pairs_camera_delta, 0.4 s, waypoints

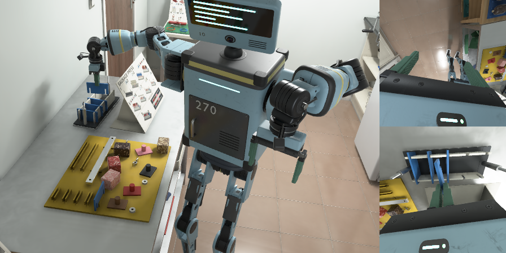R -482 -226 2038, -6 84 55, 4 -54 84, 5. L 218 110 1020, -7 84 54, -85 -33 40, 110. Base. Camera 1130, 7 -84 -54

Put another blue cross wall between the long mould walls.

R: position x=-1 y=-16 z=+89 rotation rx=-1.2 ry=+8.2 rz=+5.6 grip=-5 | L: position x=+0 y=+0 z=+0 | base forward=+0 left=+0 turn_left=+0.0
